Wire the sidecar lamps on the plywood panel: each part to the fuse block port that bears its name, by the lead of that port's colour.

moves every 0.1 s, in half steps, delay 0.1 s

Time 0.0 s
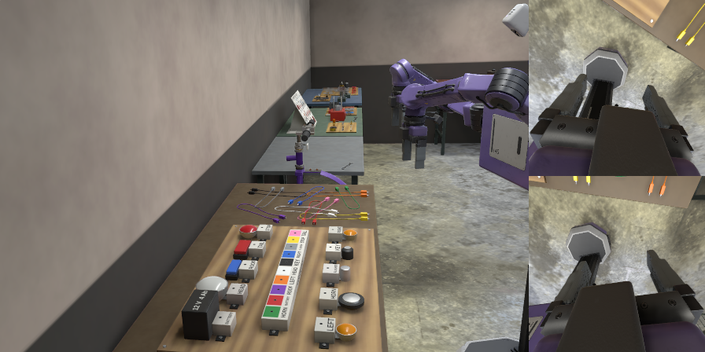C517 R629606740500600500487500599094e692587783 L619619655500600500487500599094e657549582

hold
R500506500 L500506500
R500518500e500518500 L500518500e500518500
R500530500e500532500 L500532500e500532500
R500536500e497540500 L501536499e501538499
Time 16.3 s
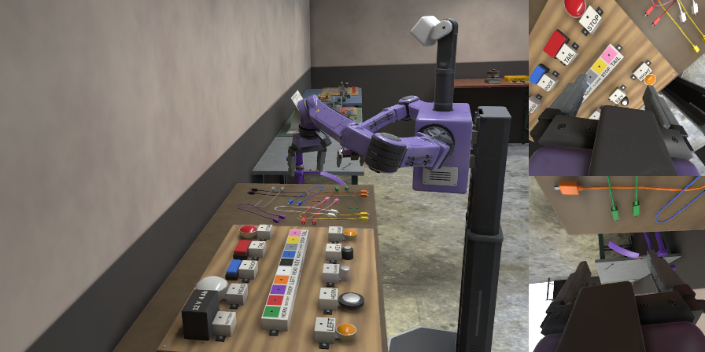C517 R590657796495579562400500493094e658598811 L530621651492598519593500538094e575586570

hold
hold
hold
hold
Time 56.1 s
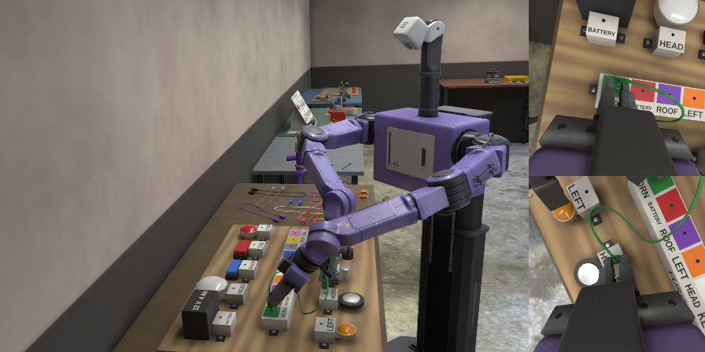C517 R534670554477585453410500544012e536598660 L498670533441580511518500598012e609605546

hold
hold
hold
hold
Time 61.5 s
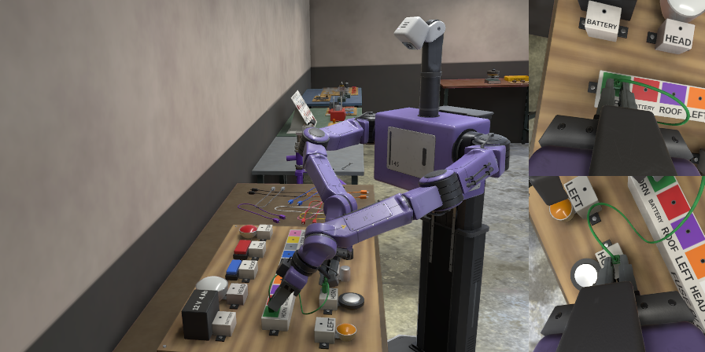C517 R534673555475583450410499544012e536599660 L498673533445583510517500598012e605607550

R501538499
R501540499
hold
hold
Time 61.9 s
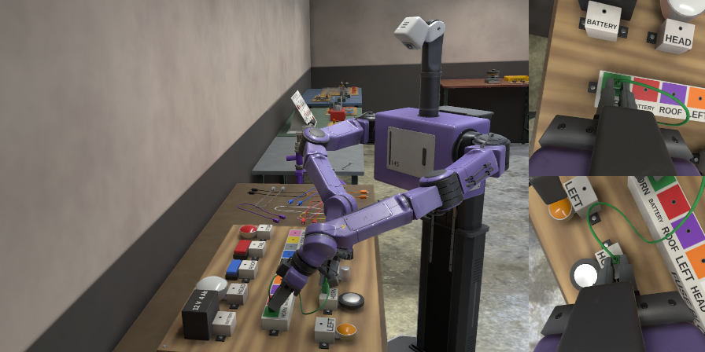C517 R534673555475583450410499544012e536600659 L498673533445583510517500598012e605607550

hold
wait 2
R500528497 L494514503
R500520497 L494510503
R500510497 L494508503
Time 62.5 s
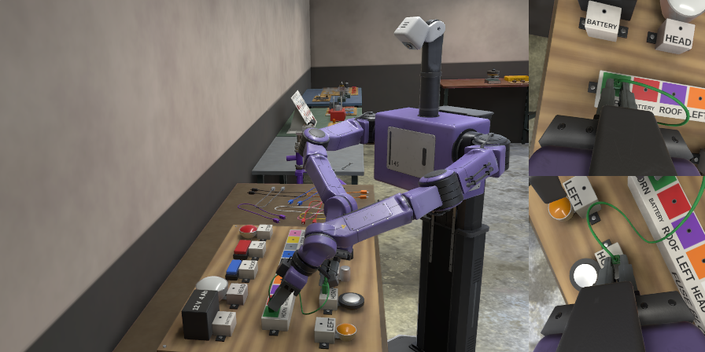C517 R534673555475583450410499544012e536600659 L498673533445583510517500598012e605606550

R500504497 L494506503500502497500
R500502497
hold
hold
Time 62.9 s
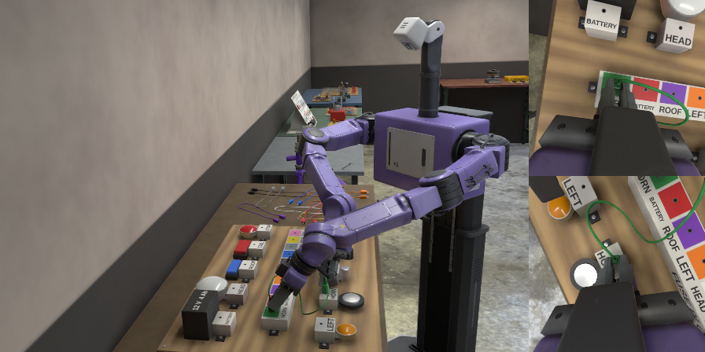C517 R534673554477584452410500544012e536599659 L498673533446584510518499598012e606606550

R501504499
R501506499501498499520 L494506503499500499520
hold
hold
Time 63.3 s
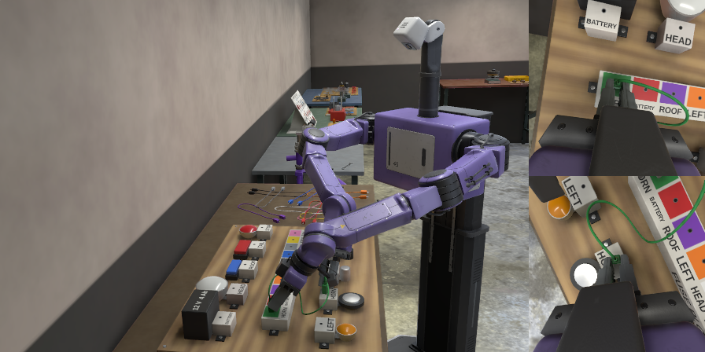C517 R534674554477585452410500543032e536599659 L498673533446584510518500598032e605606551

R497502500500500500500
R500496500 L503498500
R502474504499498501500e491492510 L503488500501502501500
R505444507494494503500e483474522 L501476501500504503500
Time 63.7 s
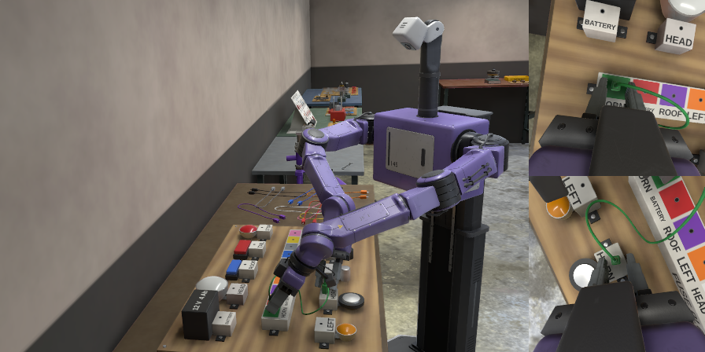C517 R534673554477585452410500543032e536599659 L498673534447584510518500598032e605606550

R505402513489490503500e471452541 L503454503500506506500
R507370520486486506500e467434554 L507430504500508508500
R499358543491480513500e465422571 L516404501502510510500e546460458
R489370568501472525500e467420581 L523384505503510511500e552454461
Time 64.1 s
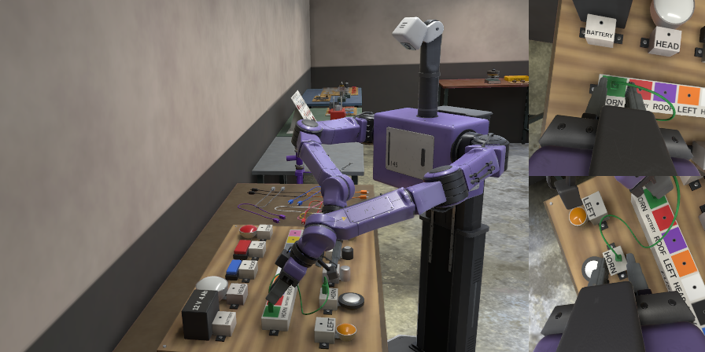C517 R535653558478580445407499536032e531589668 L499662534444581513523500597032e610600545

R476406592516466536500e474428582 L541388518511504499500
R467442605529462543500e482440576 L557408535520496483500
R464468605538460545500e489452566 L566446546525488466500
R464478599542458546500e494458557 L565478548526482456500
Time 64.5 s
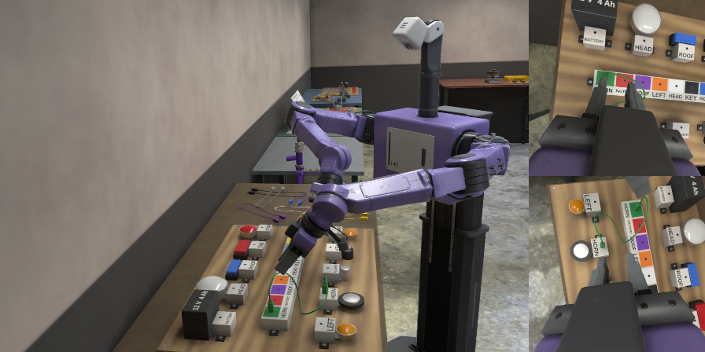C517 R530639575470581449405473512032e527577683 L508645538448583520521490597032e618591540

R465482595546458545500e498464547 L563500547522478449500
R465482595549458542500 L560508544519474447500
R465482598550456540500 L560510544513474444500
R464480599551456536500 L562508545510472444500
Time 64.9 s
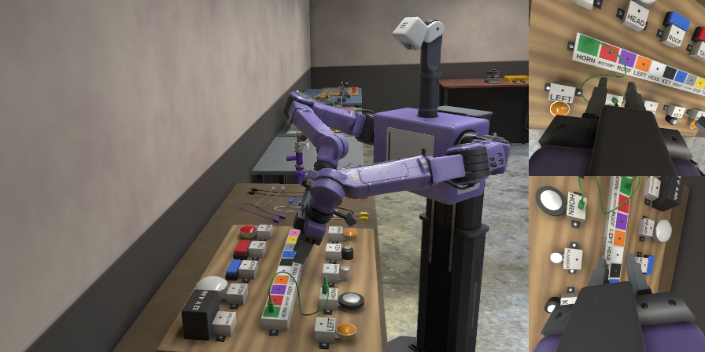C517 R524635592460584463416450477032e527570692 L519645546472593525501475597032e617585542

R464478602552456531500e501476555 L563508547504474442500
R462478604554456527500e501482558 L566506546501472442500
R464478605555456526500e501488561 L567506548497474441500
R464478605556454521540e504488561 L569506549494476441540
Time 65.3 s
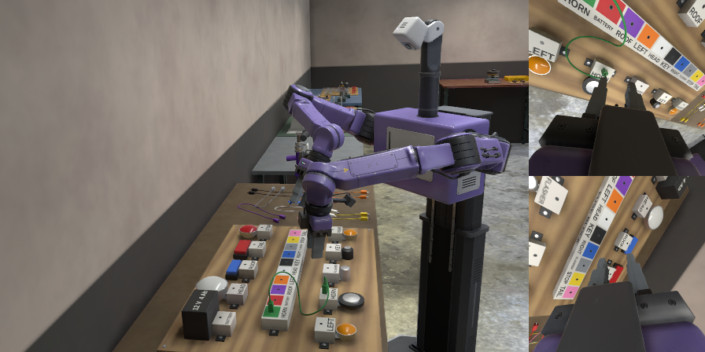C517 R518631610453585478437450440032e527567703 L530646554502597524476477594032e612580547

R465476606557456517540e506490562 L570506550492478441540
R466476609557456514540e507492563 L575504554492478441540
R464476614560458511522e509496568 L582504561494482441522
R462474619560460508500e511500572 L587502565499486445500
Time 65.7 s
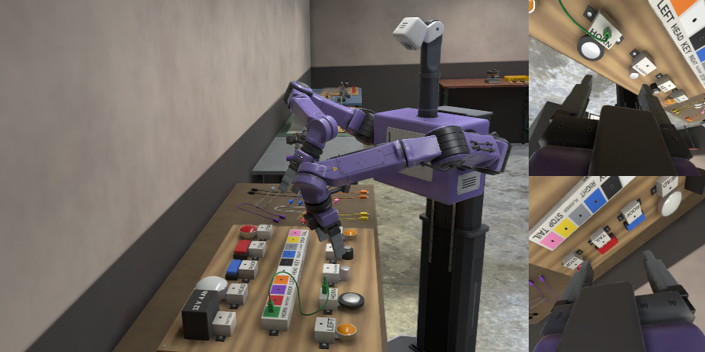C517 R512627629448585494462471412094e528565715 L543647564533592522458493591094e607577552

R457470631555468504500e517504583 L584504565505496453500
R454466640548480503500e520510594 L575502560510502463500
R459470625533494503500 L557502547509506476500
R469476599520504505500 L538500532506506484500
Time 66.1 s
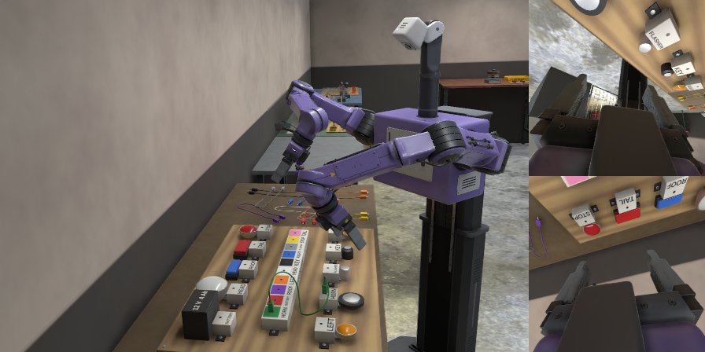C517 R504621653446583510477497403094e532567730 L557647574553581525457501590094e607575554

R482488559 L519500515
L509502505503502497500
hold
hold
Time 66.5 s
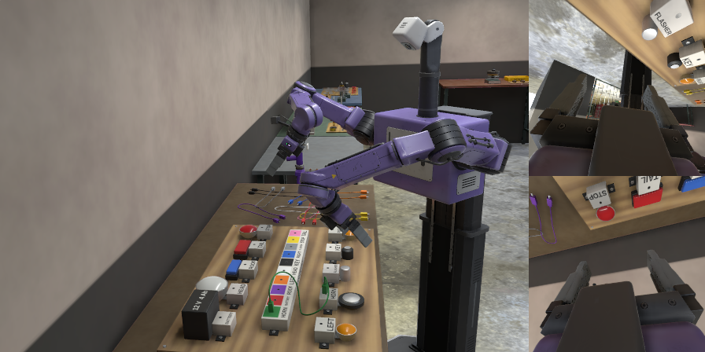C517 R502620660445582515475500403094e533568736 L559647576556579525459500591094e607575554

hold
hold
B500500493
B500500482
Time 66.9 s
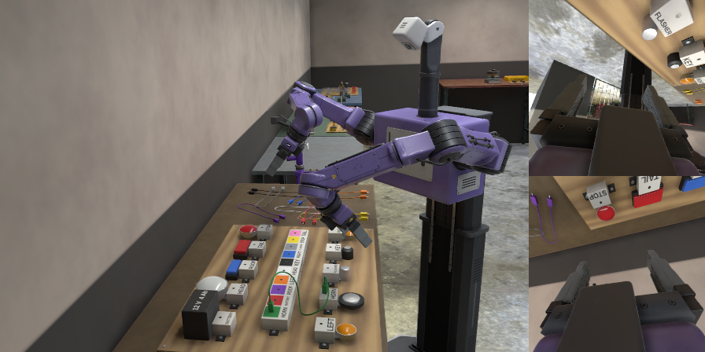C517 R502620660445582515474501403094e534568736 L559647577556579525459500591094e606575554

R499500501 L499500501 B500500467
R499500504 B500500454
B500500443
R500500506 L499500504 B500500434
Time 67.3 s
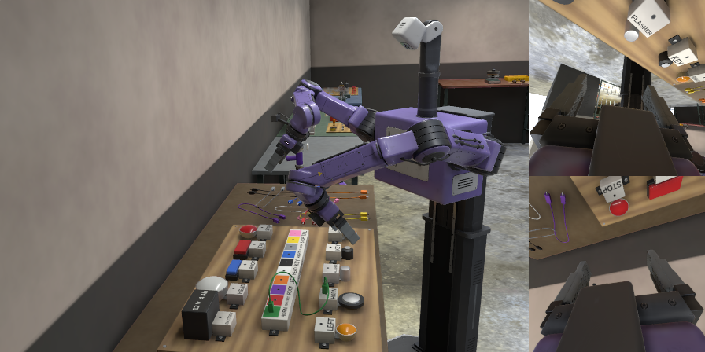C517 R503620676447582522463501407094e543568748 L550647587559579518470500595094e594575559

L499500501500502500500 B500500426
R501498501500502500500 B500500421
B500500418
B500500418
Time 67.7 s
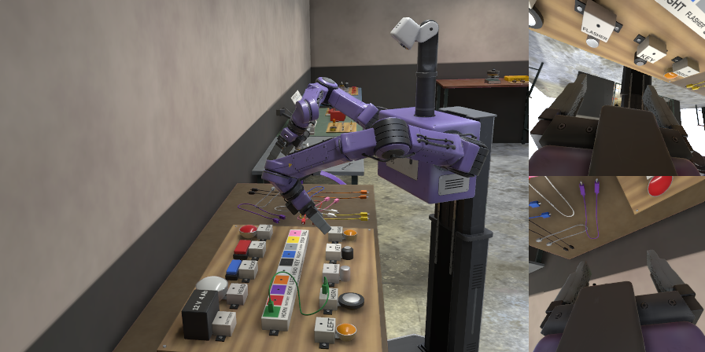C517 R509619706453582533443501418094e564568767 L535647608562579505492500600094e573575571

R501500501 L501500501 B500500420
B500500425
B500500432
B500500441
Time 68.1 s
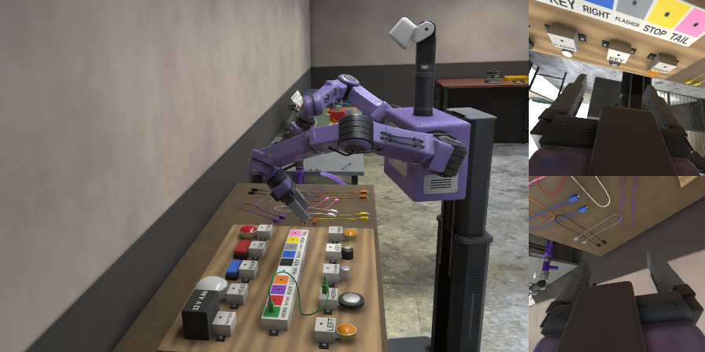C517 R522620733461582542427501432094e588568780 L526647632561579491514500599094e555575588

R500500497 B500500451
R498500496 L500500497 B500500464
B500500477
L500500494 B501500491
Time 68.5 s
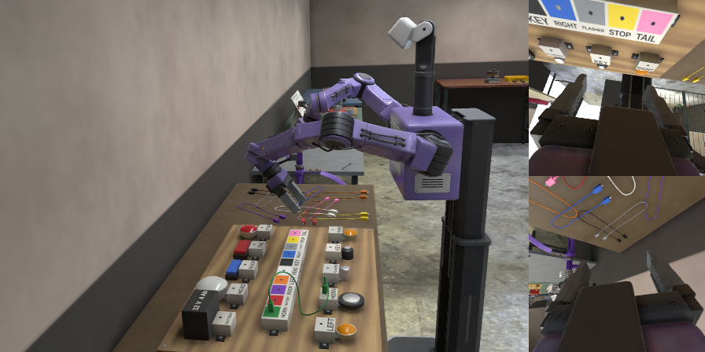C517 R530620745466582546420500440094e601568785 L524647644560579485525500597094e547575598

R498498496500498500500 L500500494500498500500 B510500499
B526500502
B542500501
B552500500
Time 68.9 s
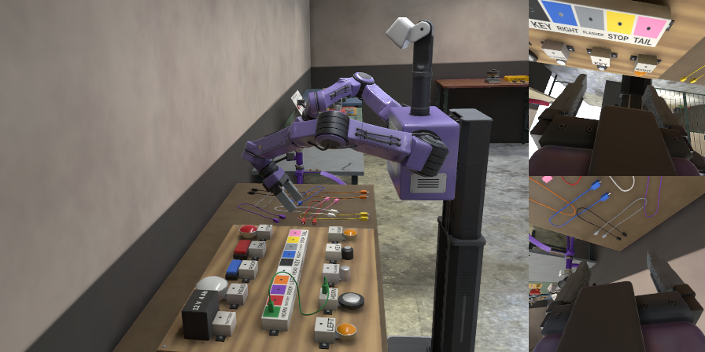C517 R520619746465582546420500439094e592568786 L513647645559579485524500597094e538575598

B554500500
R497502500 B549500500
B537500500
B520500500
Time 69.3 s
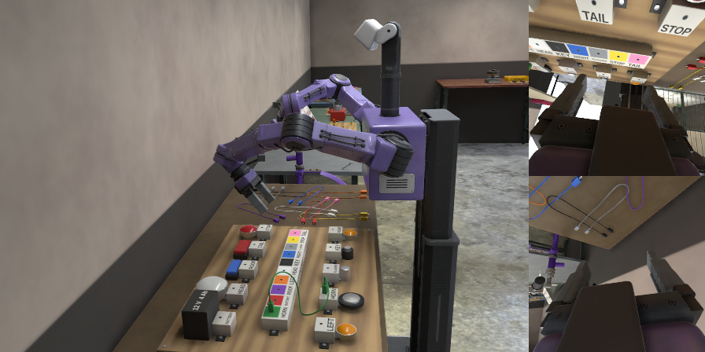C517 R500620748466582546420501440094e573568789 L494648647560578485524500597094e519575601

B506500496
B499500485
B499500470
R502500504 L502498504 B500500455
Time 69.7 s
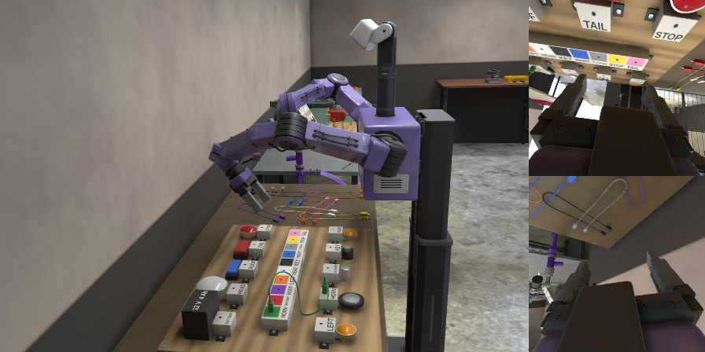C517 R504619752467582547418501443094e576568790 L494647651559579483527500596094e515575604

B500500443
L497500506500502500500 B500500432
R504500501 B500500425
B500500421
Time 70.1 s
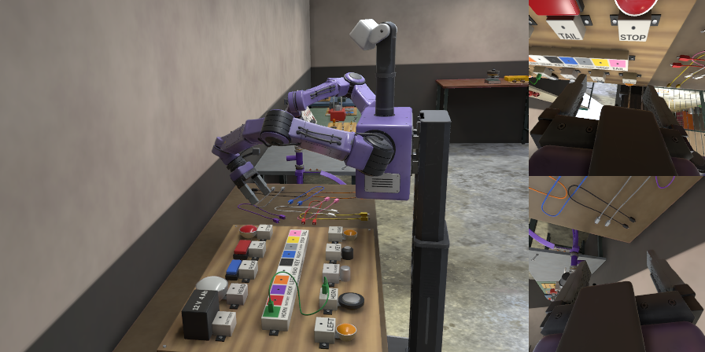C517 R521620770477582552409501458094e599568794 L492647673555579472545500589094e505575622

R504498501500502500500 B500500420
B500500422
B500500426
R499500499 B500500433
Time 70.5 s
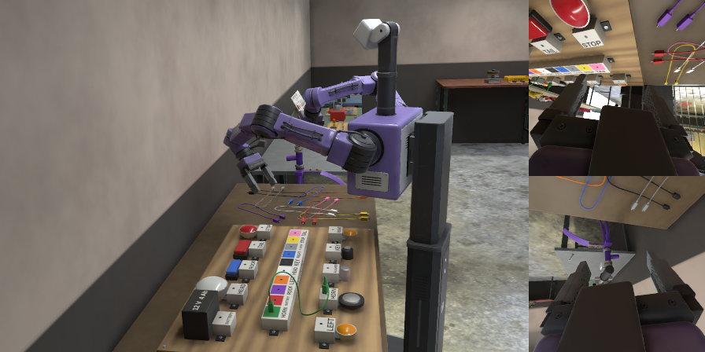C517 R546620788489582556402501480094e627568794 L497647699548579461563500577094e499575646

L501500499 B500500442
B500500455
B500500469
R497500497 L497500497 B500500483
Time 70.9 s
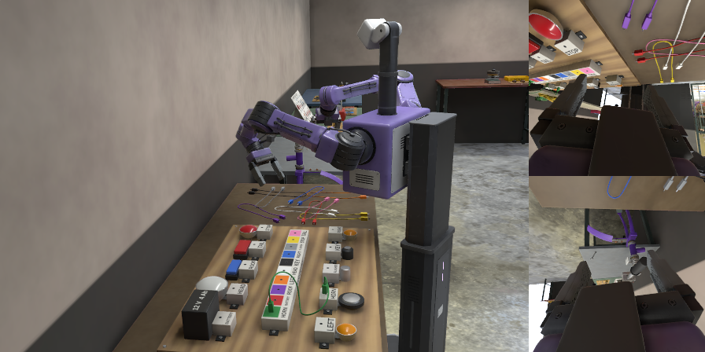C517 R563620795496582557400500493094e645568790 L503647714542579455573500568094e497575662

R496500496
R496500496500498500500 L497500494500498500500
hold
hold
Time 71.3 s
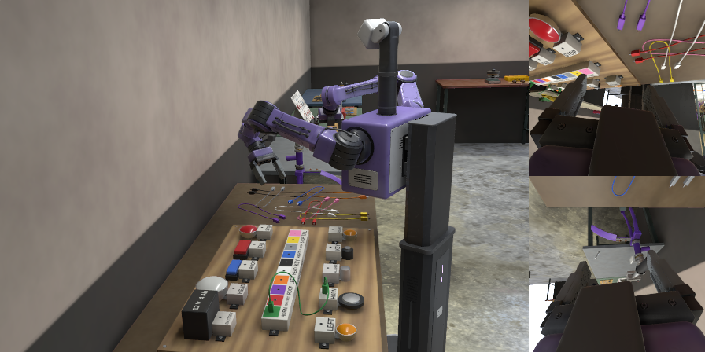C517 R564620795497582557400501493094e646568790 L503647714542579454574500568094e497575662

hold
L500502500500500500460
L501516499499500499460
L501538496496502496460
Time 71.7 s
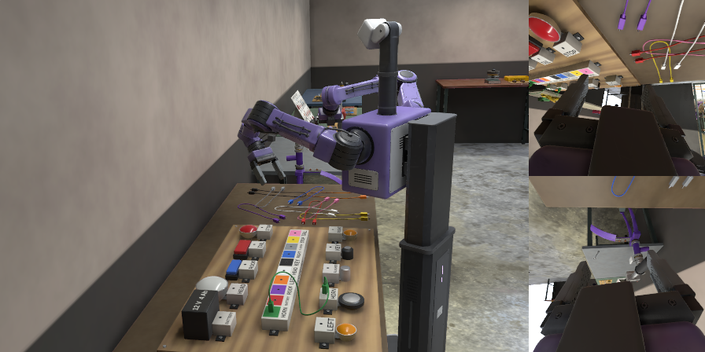C517 R564620795496582557400500493094e646568790 L503648714542579454573500568058e497575662

L502578491487506488465
L504612487478510480500
L505636486473510476500e520628570
L505638488476510478500e533638562
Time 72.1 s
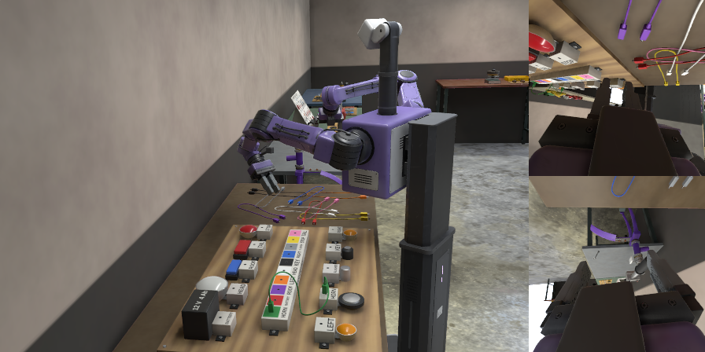C517 R564620795496582557400500493094e646568790 L503665712547568444577500564023e499589671

L504622490485506487500e532622545
L503596494e528590528
L500562497
L500536500
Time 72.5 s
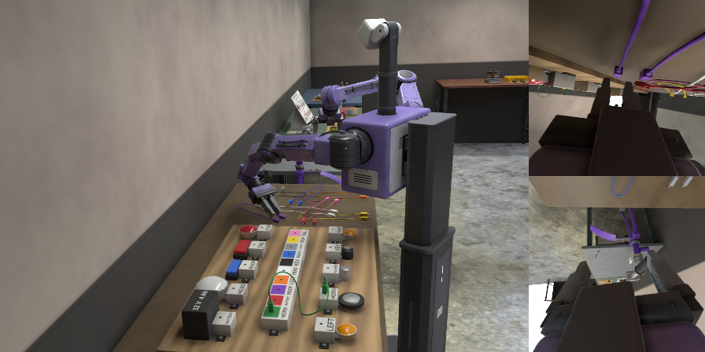C517 R564620795497582557400500493094e646568790 L504683711550561438578500562023e504608678

L499516501
hold
hold
hold
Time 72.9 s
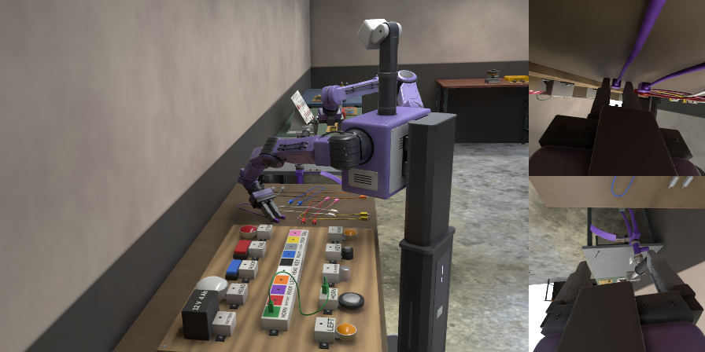C517 R564620795497582557400500493094e646568790 L504686711549561438578500562023e505609678

L500498500500500500477
hold
hold
hold
hold
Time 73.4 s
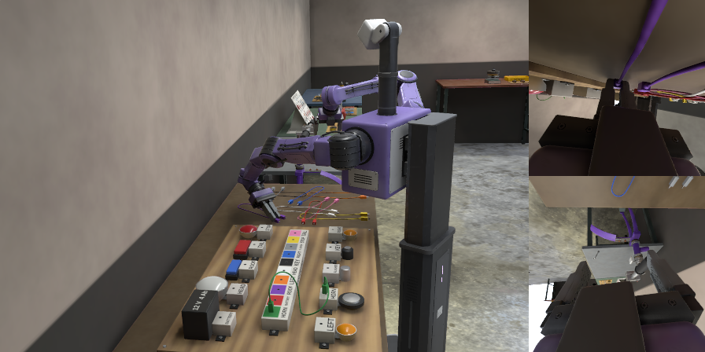C517 R564620795497582557400500493094e646568790 L504685711549561438578500562012e505609678

hold
R508510497496506502500 L500490497500502500500
R514520494492514503500 L499474499503504500500
R521530492483532509500 L499438504507510501500
R524532489480550517500 L504408514510516504500
R522530488477564522500 L514396535517520520500e489396485
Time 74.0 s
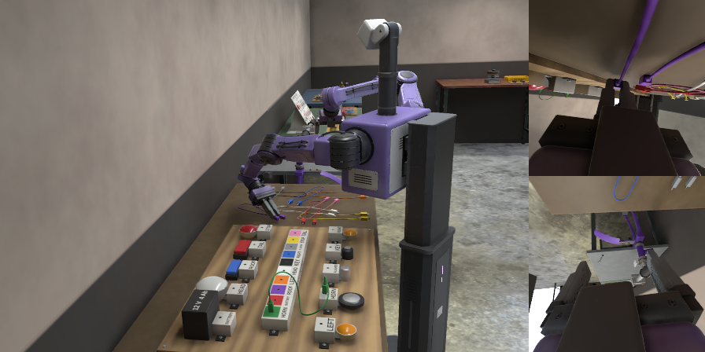C517 R566623794500586552400497505094e647569790 L504679712547563438581499559012e502600677

R521526489477568522500 L525406553524518536500
R517522491477570522500e506500500 L533436571534516549500
R514520491478570521500e506504500 L532466578539514552500
R515520489480570517500 L531490582545514549500
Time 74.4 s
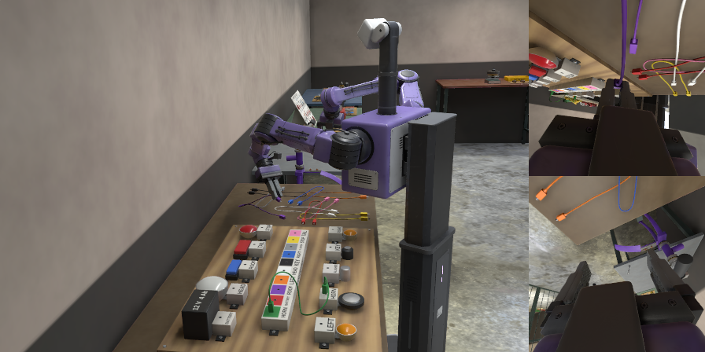C517 R570628792506592538413487547094e648568789 L508664721524581446586509550012e503583676

R514518491481570515500 L528498585552514544500
R512518490481572512500 L528500588556518537500e513458495
R512516490482572511500 L527498589560520533500e507466493
R512518490482574508500 L530498592561522525500e502478491
